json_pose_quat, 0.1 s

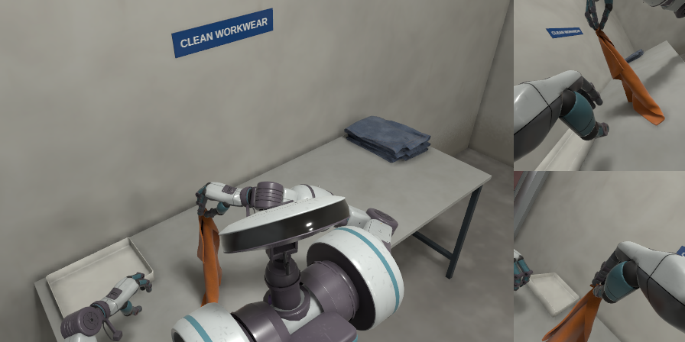R 571 -80 1252, 52 30 -80, 69 40 60, 2, tips 19 44 153, 31 62 155, 6 71 155. L 559 194 1026, 26 -43 -86, -48 72 -50, 46, tips 22 -25 153, 30 -91 154, 6 -92 154. Base. Camera -426 368 2176, 68 -45 -58, -58 -81 -4
{"right": {"position": [0.571, -0.080, 1.252], "rotation": [0.158, 0.474, 0.822, 0.275], "gripper": 0.002, "thumb": [0.019, 0.044, 0.153], "index": [0.031, 0.062, 0.155], "middle": [0.006, 0.071, 0.155]}, "left": {"position": [0.559, 0.194, 1.026], "rotation": [0.067, -0.275, 0.926, -0.251], "gripper": 0.046, "thumb": [0.022, -0.025, 0.153], "index": [0.030, -0.091, 0.154], "middle": [0.006, -0.092, 0.154]}, "base": [0.000, 0.000, 0.000]}

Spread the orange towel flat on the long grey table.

{"right": {"position": [0.582, -0.090, 1.275], "rotation": [0.172, 0.489, 0.807, 0.283], "gripper": 0.000, "thumb": [0.025, 0.075, 0.141], "index": [0.028, 0.041, 0.145], "middle": [0.007, 0.060, 0.150]}, "left": {"position": [0.555, 0.194, 1.033], "rotation": [0.081, -0.285, 0.916, -0.272], "thumb": [0.022, -0.025, 0.154], "index": [0.030, -0.091, 0.155]}}
